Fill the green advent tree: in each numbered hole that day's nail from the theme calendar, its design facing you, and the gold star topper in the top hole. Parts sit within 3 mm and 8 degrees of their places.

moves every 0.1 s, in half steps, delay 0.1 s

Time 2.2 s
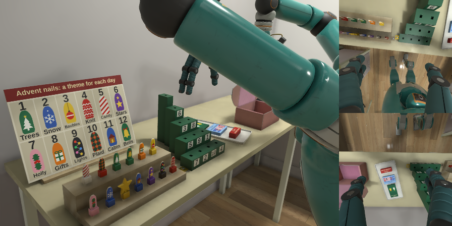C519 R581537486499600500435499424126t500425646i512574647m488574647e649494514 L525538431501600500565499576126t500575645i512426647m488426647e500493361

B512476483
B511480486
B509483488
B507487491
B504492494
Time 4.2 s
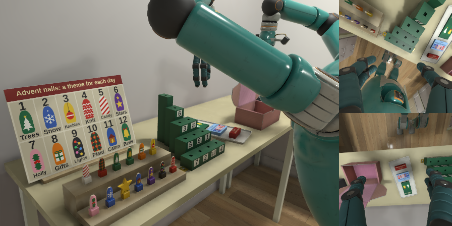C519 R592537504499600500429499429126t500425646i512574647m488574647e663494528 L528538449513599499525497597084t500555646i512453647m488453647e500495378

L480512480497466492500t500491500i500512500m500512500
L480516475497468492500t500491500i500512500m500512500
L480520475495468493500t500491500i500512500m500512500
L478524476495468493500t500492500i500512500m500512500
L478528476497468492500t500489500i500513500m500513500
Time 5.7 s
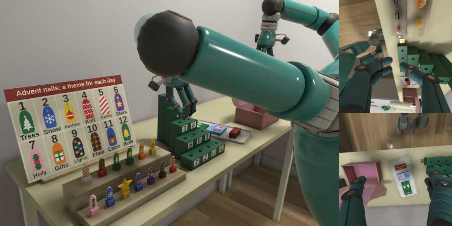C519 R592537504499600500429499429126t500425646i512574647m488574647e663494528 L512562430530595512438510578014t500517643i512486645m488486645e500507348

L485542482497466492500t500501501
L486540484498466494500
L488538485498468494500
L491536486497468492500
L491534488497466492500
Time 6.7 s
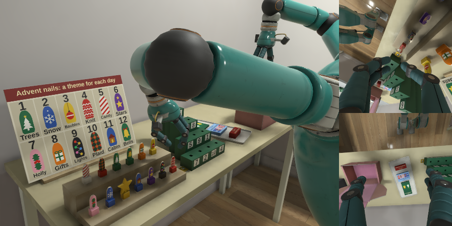C519 R592537504499600500429499429126t500425646i512574647m488574647e663494528 L507581424531591526407525526021t500520645i512482647m488482647e503513336

L499516498498470494500
L499510498499482496500
L500506500
hold
hold
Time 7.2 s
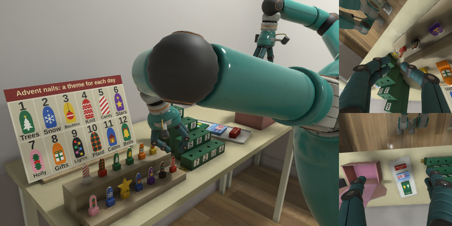C519 R593537504499600500429499429126t500425646i512574647m488574647e663494528 L507585424530590531405530505021t500520645i512482647m488482647e504513334

L500500500
hold
L500502500t500496500i500505500m500505500
L498514505t500495500
L496528508t500495500i500506500m500506500
L496534506t500495500i500506500m500506500
L497534503500498500500t500495500i500506500m500506500e493502515
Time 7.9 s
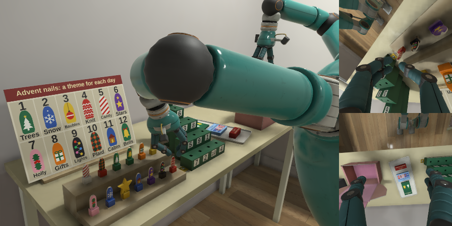C519 R592537504499600500429499429126t500425646i512574647m488574647e663494528 L506589425530590531405530506012t500515645i512487647m488487647e503514336

L501528502t500495500i500506500m500506500e495498510
L500518500t500495500i500506500m500506500
Lt500495500i500505500m500505500
L500502500t500495500
Lt500498499i500503499m500502499
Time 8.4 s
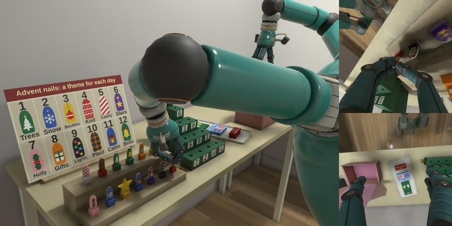C519 R592537504499600500429499429126t500425646i512574647m488574647e663494528 L506595425530590531405530505000t500509646i512493648m488494647e502514338

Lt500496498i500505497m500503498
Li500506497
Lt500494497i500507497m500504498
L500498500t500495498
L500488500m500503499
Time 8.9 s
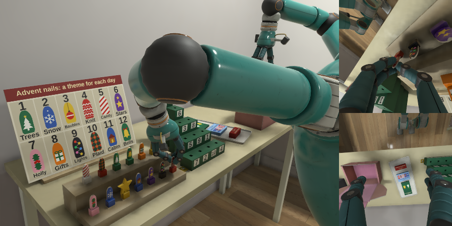C519 R592537504499600500429499429126t500425646i512574647m488574647e663494528 L506595425530590531405530505000t500507645i512494647m488497645e502514338

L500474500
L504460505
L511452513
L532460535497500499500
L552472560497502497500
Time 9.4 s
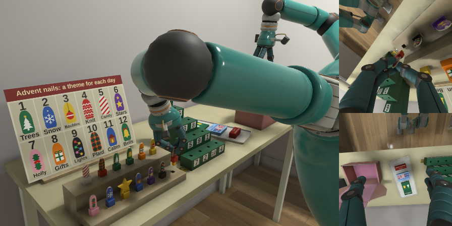C519 R592537504499600500429499429126t500425646i512574647m488574647e663494528 L508585427529590531405530505000t500507645i512494647m488498645e503513337

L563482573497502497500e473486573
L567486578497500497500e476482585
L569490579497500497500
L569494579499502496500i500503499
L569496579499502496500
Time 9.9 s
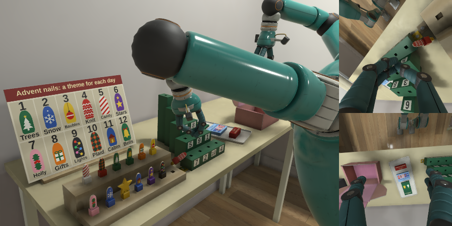C519 R593537504500600500429500429126t500425646i512574647m488574647e663494528 L526581448533591527406533505000t500506645i512497646m488498646e496509357

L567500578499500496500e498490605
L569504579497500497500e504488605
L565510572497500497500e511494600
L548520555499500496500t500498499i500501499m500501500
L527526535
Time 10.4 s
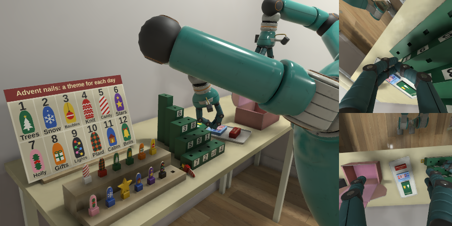C519 R593537505500600500429499429126t500425646i512574647m488574647e663494528 L544583468536590524407536505000t500506645i512497646m488498646e496507386

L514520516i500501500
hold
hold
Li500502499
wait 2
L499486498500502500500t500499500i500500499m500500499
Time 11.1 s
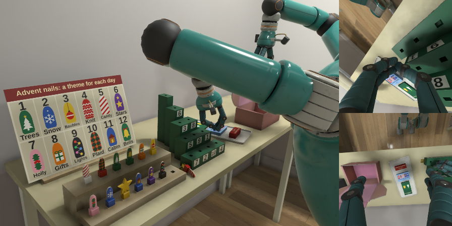C519 R592537504499600500429499429126t500425646i512574647m488574647e663494528 L547586472536590524407536505000t500507645i512497646m488497646e497509392

L496476495501506502500t500504500i500494500m500494500
L493480486502516506500t500510501i500488501m500488501
L489490476501528508500t500511501i500487501m500487501
L485498471502534510500
L483502472504534511500t500504500
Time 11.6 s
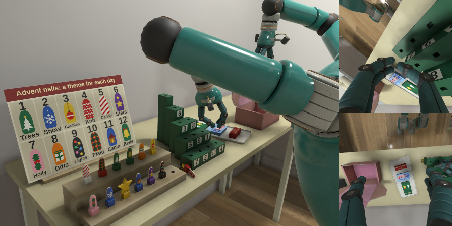C519 R593537504499600500429499429126t500425646i512574647m488574647e663494528 L545582468536591521407533516009t500514646i512488647m488488647e496508390

L485504471504534511500
L487504471502532510500
L487506471502532510500
L485508471502534512500
L485508471502534512500
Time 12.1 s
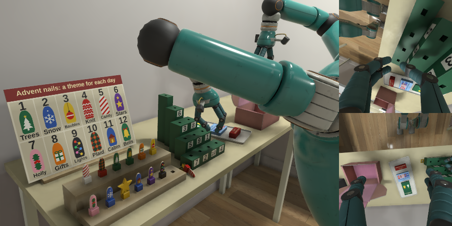C519 R593537504499600500429499429126t500425646i512574647m488574647e663494528 L541583460532594513414523546018t500518646i512483647m488483647e495509385

L485508471503532509500
L487508471503532509500e498498484
L486508473502534512500e500494487
L485508471502534512500e499498485
L487510471502532510500e498502484
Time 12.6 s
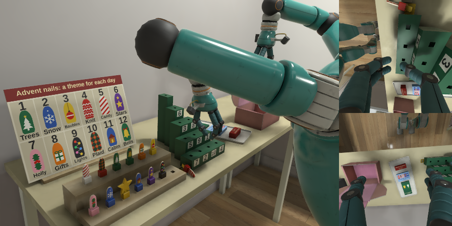C519 R592537504499600500429499429126t500425646i512574647m488574647e663494528 L537585452525597507431512572018t500518646i512483647m488483647e495509381

L487508471503532509500e500500483
L485512471504534511500
L485510471504534511500
L487512471502532510500
L487512471502532512500
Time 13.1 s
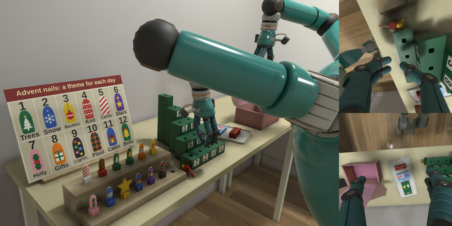C519 R592537504499600500429499429126t500425646i512574647m488574647e663494528 L533588444516599504457504590018t500518646i512483647m488483647e494509376

L485512471502534512500
L485512471502534510500
L487514471502532510500
L487514471504532511500
L487516471504534511500
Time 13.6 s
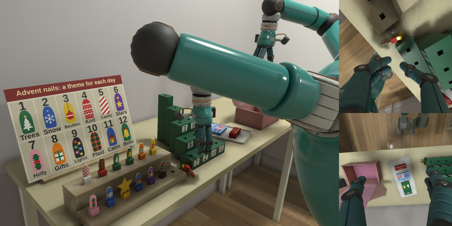C519 R592537504499600500429499429126t500425646i512574647m488574647e663494528 L529592436507600502487499599018t500518646i512483647m488483647e494511370

L487518469502534510500e501502474
L487518469502532510500e503500473
L489522474503530509500
L490526478503526509500
L493516488502516506500
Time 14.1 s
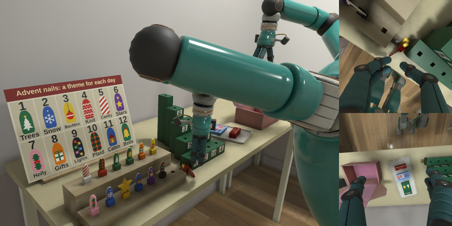C519 R593537504500600500429499429126t500425646i512574647m488574647e663494528 L525597428498600505518496598018t500518646i512483647m488483647e495512362

hold
hold
hold
L500508500497500499500
L498518501
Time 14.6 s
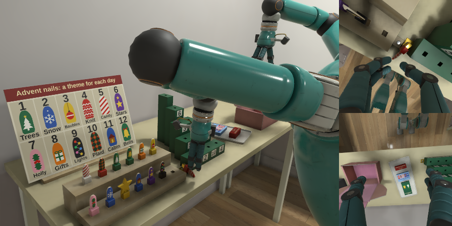C519 R593537504499600500429499429126t500425646i512574647m488574647e663494528 L524600426496600505525496597018t500518646i512483647m488483647e494513361

L498524501499502498500
L500528500
L499526498
L500522500
L500516500
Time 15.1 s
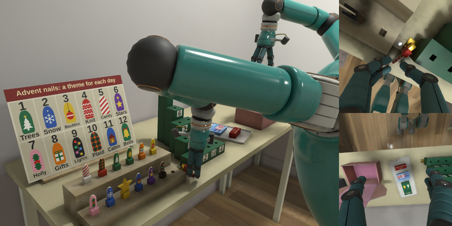C519 R592537504499600500429499429126t500425646i512574647m488574647e663494528 L524606426497600505526496596018t500518646i512483647m488483647e493516363

L500510500
L500504500
L500502500
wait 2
Lt500495500i500506500m500505500
hold
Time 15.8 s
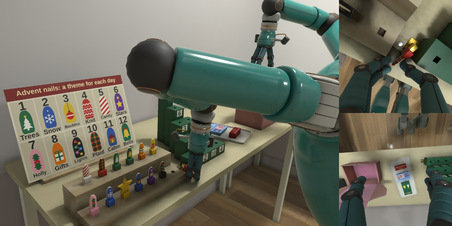C519 R592537504499600500429499429126t500425646i512574647m488574647e663494528 L524608426497600505526496596017t500518646i512483647m488483647e493517364

Lt500495500m500505500
Lt500495500i500506500m500505500
Lt500495500i500506500m500505500
Lt500495500i500506500m500505500
Lt500495500i500505500m500505500
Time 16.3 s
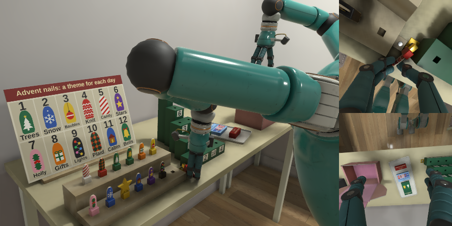C519 R592537504499600500429499429126t500425646i512574647m488574647e663494528 L524608426497600505526496596002t500510646i512492647m488491647e493517364

Lt500499499i500502499m500501499
Lt500496498i500504498m500502499
Lt500496497i500505497m500502498
Lm500502499
Lt500498499i500504498m500501500
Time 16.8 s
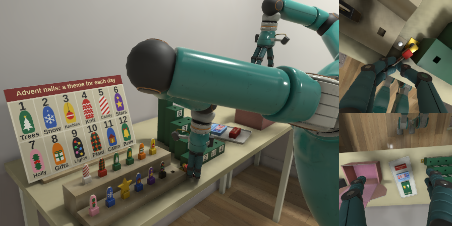C519 R592537504499600500429499429126t500425646i512574647m488574647e663494528 L524608426497600505526496596000t500507644i512494647m488495645e493517364

hold
hold
Lt500498500
hold
hold
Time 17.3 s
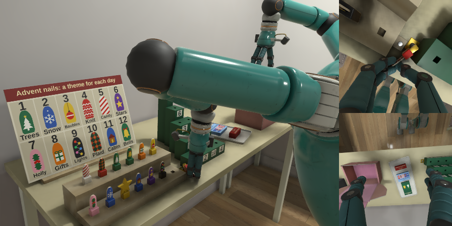C519 R592537504499600500429499429126t500425646i512574647m488574647e663494528 L524608426497600505526496596000t500507645i512494647m488495646e493517364

L500496500
L499492498
L503492497498500501500
L508492493496498501500
L514494491492492501500
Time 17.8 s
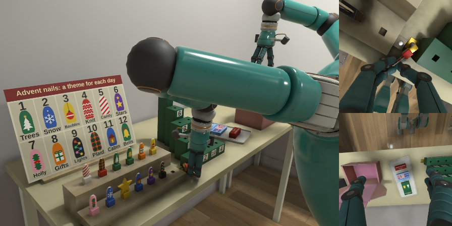C519 R592537504499600500429499429126t500425646i512574647m488574647e663494528 L525606425497600504526497597000t500507645i512494647m488495646e493517363

L519496489490488502500
L524498489487486505500e499492545
L527502492482484504500
L527504499481484505500
L525506504482484504500
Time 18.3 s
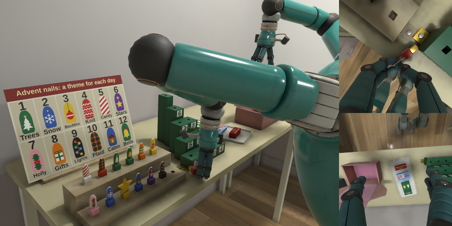C519 R593537504500600500429499429126t500425646i512574647m488574647e663494528 L531606423494599491513510599000t500507645i512494647m488495646e493516372

L520506508486486503500
L515508507490490502500
L508508504494494502500
L501506502
hold
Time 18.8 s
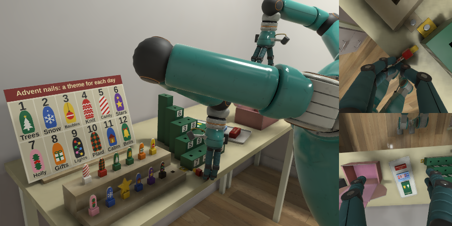C519 R592537504500600500429499429126t500425646i512574647m488574647e663494528 L535608424493598480504520598000t500507645i512493647m488495646e493517386

hold
L499502498i500503499
L499504498t500499500i500501500
Lt500501500i500499500m500499500
Lt500503500i500498500m500497500
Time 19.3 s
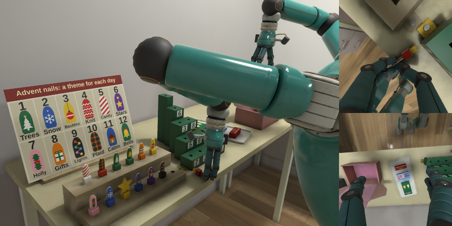C519 R593537504499600500429499429126t500425646i512574647m488574647e663494528 L535608424493598480504520598000t500506645i512492647m488495646e493517386

Lt500504500i500497499m500496500
L500500500t500506500i500496499m500495500
L500490500t500514501i500489499m500489500
L500476500500502500500t500516501i500491500m500490501
L498462501501508497500t500509501
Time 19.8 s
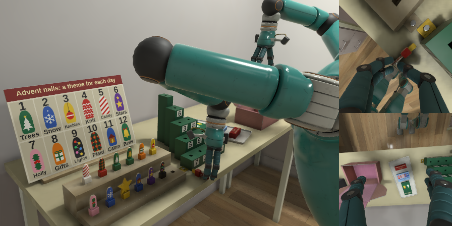C519 R592537504500600500429499429126t500425646i512574647m488574647e663494528 L535606424493598480504520598012t500515645i512486646m488487646e493517385

L497458503503516497500m500496501
L493468505505524496500t500499500
L491480505504530494500
L492488507506534494500t500499500m500499500
L492492507506534494500e501492478
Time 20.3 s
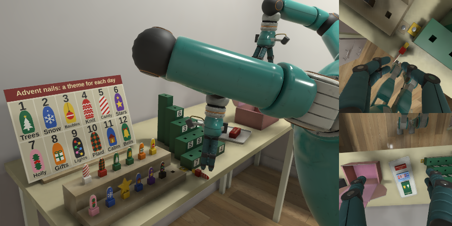C519 R592537504499600500429499429126t500425646i512574647m488574647e663494528 L533598425494599486524516596022t500521645i512481646m488482647e494513379

L491496505506534494500e500494477
L489498506507534495500e500498477
L489500506507534495500
L490500508506532494500
L492502507506532494500
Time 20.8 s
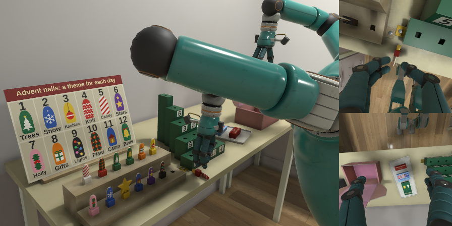C519 R592537504499600500429499429126t500425646i512574647m488574647e663494528 L531597427496600494555507583022t500520645i512481646m488481647e494512373

L491508505506532494500
L491516505504530494500
L493522505505524496500
L497516503504514499500
hold
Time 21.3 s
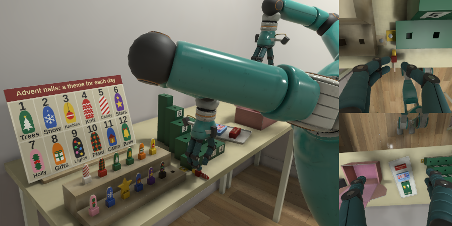C519 R592537504499600500429499429126t500425646i512574647m488574647e663494528 L529601429500600500575500566022t500520645i512481646m488481647e493515369

L500500500
hold
hold
L499504496500494500500
L500508494500490500500
L501516496
